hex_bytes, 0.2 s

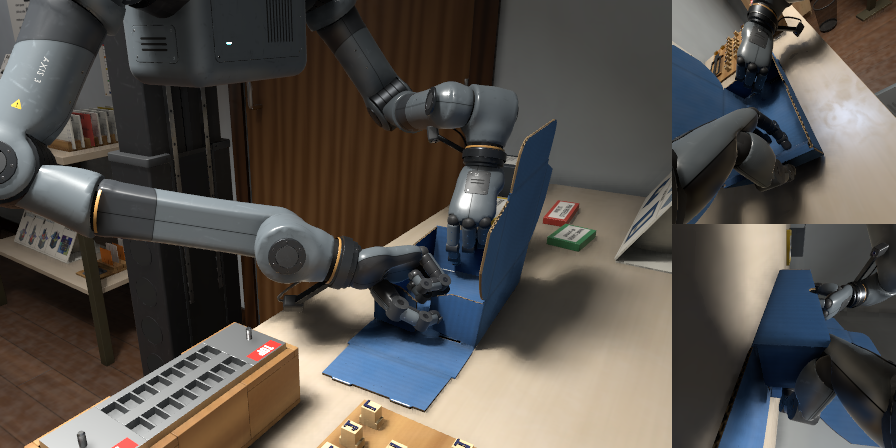R 133 351 603, 70 57 -43, 64 -22 74, 0, tips 12 36 107, 24 48 108, 6 45 63, -14 43 56. L 202 337 796, 9 97 24, 35 -26 90, 10, tips 15 -30 123, 25 -67 124, 6 -45 66, -13 -42 58. Base. Camera 376, 0 34 94, 100 1 0

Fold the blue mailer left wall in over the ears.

800800800800800800FF6800800800800800800800800800800800800806808801807808805FFF81077A7CE7EE8897D380080880D7FF809810800800800
